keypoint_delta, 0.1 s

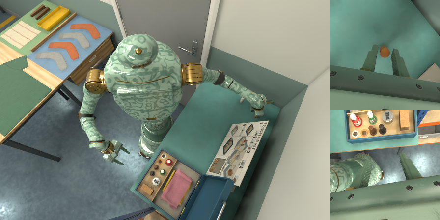R -298 1069 217, 48 85 -23, -43 0 -90, 60. L 591 1229 546, 35 94 -1, -3 0 -100, 30. Base. Camera 1288, -5 90 44, 100 6 0

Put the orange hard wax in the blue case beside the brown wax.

R500500500 L500507500500499500500499500 B500500500
